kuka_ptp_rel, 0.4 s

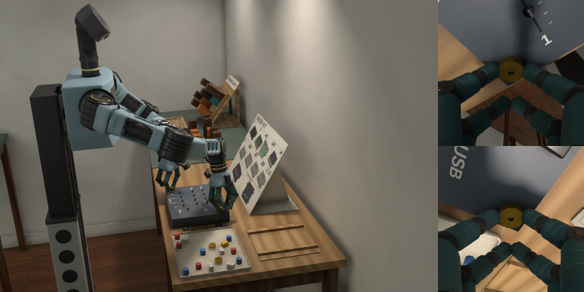R joints 71 36 -99 93 -117 77 -143, 475 -173 62, 9 -17 -98, 89 46 0, 20, tips 18 -18 131, 19 18 131, -19 7 128, -19 -6 128. L joints 40 29 -78 114 53 -102 131, 287 78 61, -16 12 -98, -62 -79 0, 20, tips 18 18 130, 19 -18 131, -19 -7 128, -19 7 128. Torso joints 831. Base. Camera 181 -1826 902, 16 93 -34, 98 -18 -4

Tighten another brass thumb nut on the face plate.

R: PTP_REL {A1 -4.38, A2 -2.08, A3 7.12, A4 -5.90, A5 5.72, A6 6.98, A7 44.01}
R: GRIP(4.8)
L: PTP_REL {A1 10.46, A2 -0.01, A3 -12.88, A4 2.94, A5 -3.30, A6 4.27, A7 -42.28}
L: GRIP(4.8)
L: SET_thumb({thumb_x -0.1, thumb_y -2.4, thumb_z -1.0})
L: SET_index({index_x 0.0, index_y 4.2, index_z -2.3})
L: SET_middle({middle_x 0.0, middle_y 2.5, middle_z -1.4})
L: SET_ring({ring_x 0.0, ring_y -2.5, ring_z -1.4})
